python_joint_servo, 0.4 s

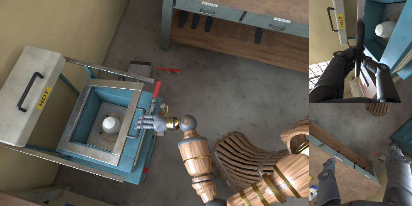R joints -6 144 118 -42 62 109, 437 -368 1299, 0 0 -100, 0 100 0, 126, tips 0 -75 145, 23 74 147, 0 74 147, -23 74 147. L joints -19 62 113 -10 -74 87, 493 638 1068, 52 75 -40, -29 -29 -91, 0, tips 0 3 142, 23 1 144, 0 -8 146, -23 -8 146. Torso joints 879. Camera 290 682 1962, 27 -17 -95, -49 -87 1
right.servo_j([-0.111, 2.507, 2.062, -0.733, 1.076, 1.894])
right.gripper.move(0.126)
right.move_thumb(0.000, -0.075, 0.145)
right.move_index(0.023, 0.074, 0.147)
right.move_middle(0.000, 0.074, 0.147)
right.move_ring(-0.023, 0.074, 0.147)
left.servo_j([-0.331, 1.082, 1.975, -0.180, -1.295, 1.517])
left.gripper.move(0.000)
left.move_thumb(0.000, 0.003, 0.142)
left.move_index(0.023, 0.001, 0.144)
left.move_middle(0.000, -0.008, 0.146)
left.move_ring(-0.023, -0.008, 0.146)
torso.move(0.879)

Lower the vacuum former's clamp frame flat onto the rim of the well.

right.servo_j([-0.103, 2.490, 2.067, -0.749, 1.084, 1.902])
left.servo_j([-0.428, 0.824, 1.851, -0.548, -0.994, 1.614])
left.gripper.move(0.001)
left.move_thumb(0.000, -0.013, 0.131)
left.move_index(0.023, 0.011, 0.140)
left.move_middle(0.000, 0.005, 0.140)
left.move_ring(-0.023, 0.003, 0.141)
